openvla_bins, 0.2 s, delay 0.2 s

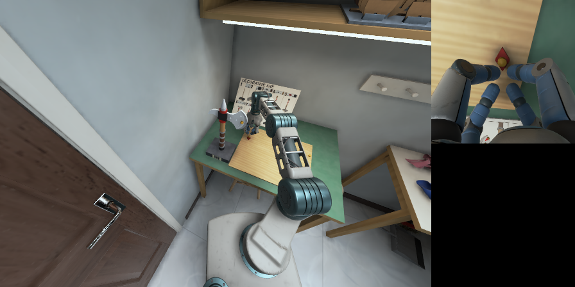R 241 -86 997, 0 64 77, -44 -69 58, 20, tips 0 -19 157, 21 0 157, 0 20 157, -21 0 157. Base. Camera 771, 0 -64 -77

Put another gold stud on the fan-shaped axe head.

127 134 128 128 128 128 36 128 128 128 128 128 128 128 128 128 128 128 128 128 128 128
